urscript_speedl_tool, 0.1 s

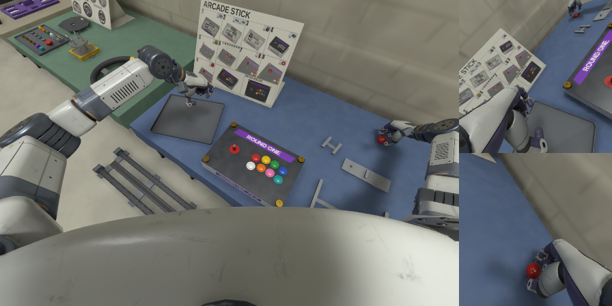R 680 627 403, 0 100 -1, 6 1 100, 16, tips 15 26 124, 15 70 125, 6 44 68, -10 40 60, -21 40 54. L -111 485 488, -1 100 0, -80 -1 -60, 28, tips 16 -17 107, 16 -77 108, 7 -43 74, -10 -40 66, -21 -39 59. Base. Head -3 62. Camera 648, 0 88 47, 100 0 0

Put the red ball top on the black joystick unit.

speedl(in_tool([0.000, -0.001, -0.048, 0.00, 0.00, 0.00]), a=5) # right
rq_move(251) # right
set_thumb([0.000, 0.000, 0.000]) # right
set_index([0.000, 0.000, 0.000]) # right
set_middle([0.000, 0.000, 0.000]) # right
set_ring([0.000, 0.000, 0.000]) # right
set_little([0.000, 0.000, 0.000]) # right
speedl(in_tool([0.000, 0.000, 0.000, 0.00, 0.00, 0.00]), a=5) # left
rq_move(180) # left
set_thumb([0.000, 0.000, 0.000]) # left
set_index([0.000, 0.000, 0.000]) # left
set_middle([0.000, 0.000, 0.000]) # left
set_ring([0.000, 0.000, 0.000]) # left
set_little([0.000, 0.000, 0.000]) # left
set_base([0.000, 0.000, 0.00])
set_head([0.00, 0.00])
